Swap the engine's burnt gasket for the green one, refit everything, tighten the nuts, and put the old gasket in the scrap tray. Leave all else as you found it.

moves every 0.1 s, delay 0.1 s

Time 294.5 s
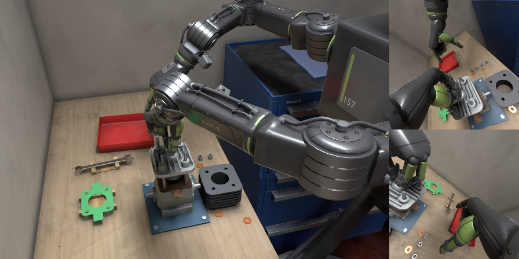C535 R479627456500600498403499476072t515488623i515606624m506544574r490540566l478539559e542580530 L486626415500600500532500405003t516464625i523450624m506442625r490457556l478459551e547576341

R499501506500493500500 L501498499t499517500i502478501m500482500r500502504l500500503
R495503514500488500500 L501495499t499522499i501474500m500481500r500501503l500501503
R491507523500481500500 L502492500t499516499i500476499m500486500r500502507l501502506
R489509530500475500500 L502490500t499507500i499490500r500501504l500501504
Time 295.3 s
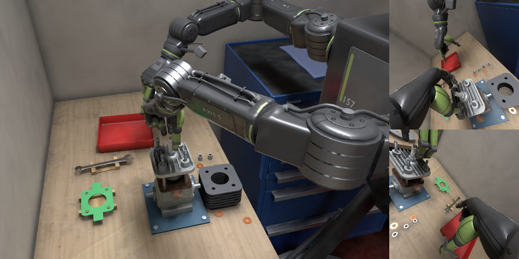C535 R472632470500600498421498439072t515488623i515606624m506544574r490540566l478539559e550578534 L486621415500600500535500406047t515484624i524422625m506422625r490460563l478460557e548571340

L502496499500466500500r500500502l501500501e503489494
L502497500500464500500r500500502e502493498
L502497502500461500500l500500501e499500505
R501499500 L501498502500458500500e496504513
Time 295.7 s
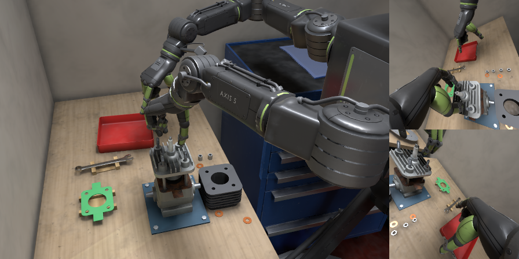C535 R472632471499600498423498437072t515488623i515606624m506544574r490540566l478539559e551578534 L487619415501600499578499438047t515484624i524422625m506422625r490460565l479460559e549567337

L500498501500456501500
L500498500500455501500e494499528
L501498500500459501500
L502498500500468500500
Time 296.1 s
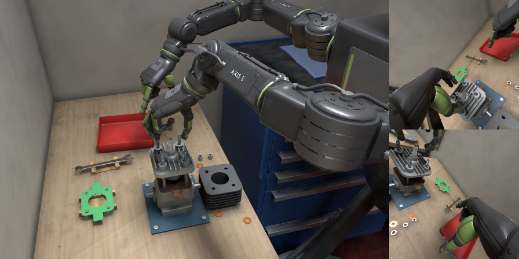C535 R472632471499600498423498437072t515488623i515606624m506544574r490540566l478539559e551578534 L486619415501600500600499499047t515484624i524422625m506422625r490460566l478460559e547567345

L502498499500479500500
L501499499500490500500
hold
hold
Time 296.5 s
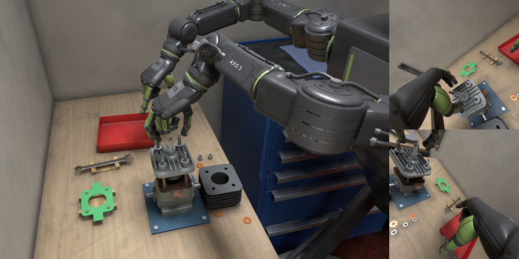C535 R472632471499600498423498437072t515488623i515606624m506544574r490540566l478539559e551578534 L486618415501600500597499525047t515484624i524422625m506422625r490460566l478460559e546567352

hold
L502499500
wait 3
Li500499500
Lt500506502i500493502m500496501r500501504l501501501
Lt500515501i499483501m499487501r499501521l502505511
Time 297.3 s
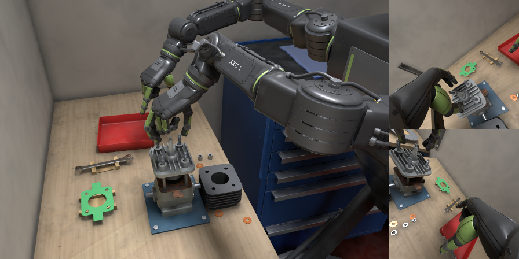C535 R472632471499600498423498437072t515488623i515606624m506544574r490540566l478539559e551578534 L486618415501600500597499525048t515484624i524422625m506422625r490460566l478461559e546567353

L501499500t500523500i497480500m498478501r497477548l500493536
Lt500522497i497482498m498476499r496444551l495462547
Li498488498r498440534l491434531
L502499499t500506498i500494498r500458509l493447511
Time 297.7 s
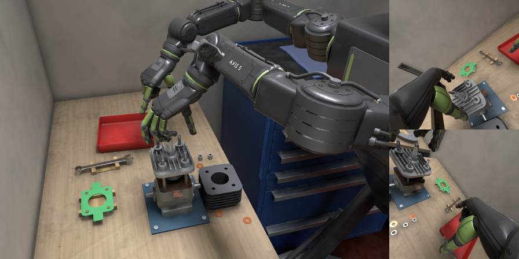C535 R472632471499600498423498437072t515488623i515606624m506544574r490540566l478539559e551578534 L486619416501600500597499525090t515506625i522401626m505402626r488441613l479455595e546567353

Lr501479499l498470495
Lr500490498l500489495
Li500496499r500494499l500493496
Ll500497498
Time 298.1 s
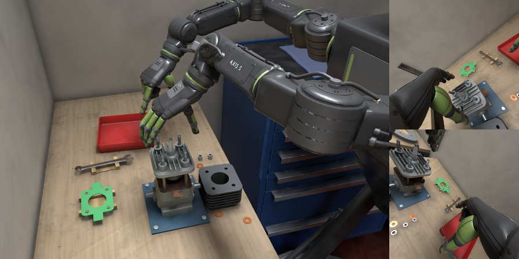C535 R472632471499600498423498437072t515488623i515606624m506544574r490540566l478539559e551578534 L486619416501600500597499525096t515512623i521399626m504394625r487395622l472398603e546567353

Ll500499500
Ll500499500
hold
hold
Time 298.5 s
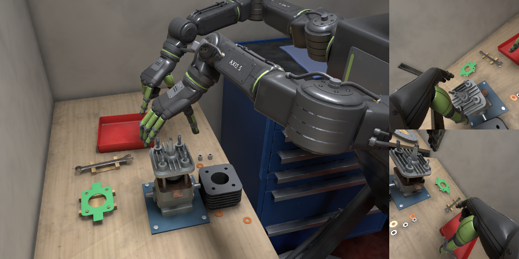C535 R472632471499600498423498437072t515488623i515606624m506544574r490540566l478539559e551578534 L486619416501600500597499525096t515512623i521395625m504394625r487393622l472395602e546567353

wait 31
L501504499
L501509499
L501515499e498516502
L501519500e498525501
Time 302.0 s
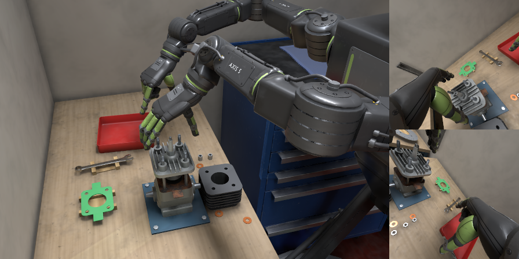C535 R472632471499600498423498437072t515488623i515606624m506544574r490540566l478539559e551578534 L486621416501600500597499525096t515512623i521395625m504394625r487393622l472396602e546568353

L501520499
L501518499
L501514499
Re501500500 L502510500e500513503
